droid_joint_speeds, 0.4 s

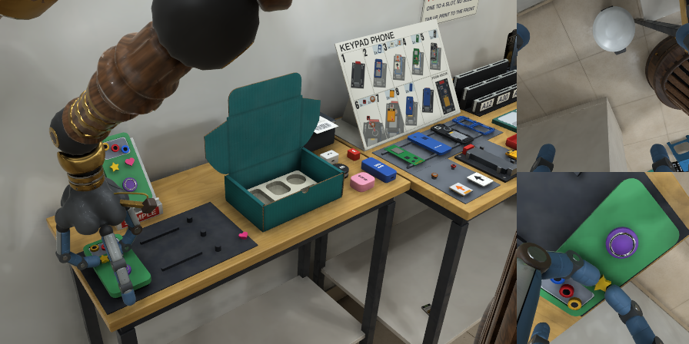R joints -57 58 115 62 111 56 96, 646 -18 883, 0 0 -100, 42 91 0, 16, tips 0 -18 163, 121 0 174, 0 17 162, -121 0 174. L joints 43 53 -80 85 52 -95 127, 730 242 1122, 0 0 -100, 0 -100 0, 195, tips 0 110 179, 110 0 179, 0 -110 179, -110 0 179. Torso joints 684. Camera 3 489 1552, 43 -73 -52, -86 -50 0

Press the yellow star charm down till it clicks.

[-0.03, 0.03, 0.01, 0.07, 0.00, 0.03, -0.03, 0.85, 0.000, -0.012, 0.000, 0.043, 0.000, -0.028, 0.000, 0.014, -0.001, -0.045, 0.000, -0.025, 0.00, 0.00, 0.00, 0.00, 0.00, 0.00, 0.00, 0.00, 0.000, 0.000, 0.000, 0.000, 0.000, 0.000, 0.000, 0.000, 0.000, 0.000, 0.000, 0.000, 0.000]
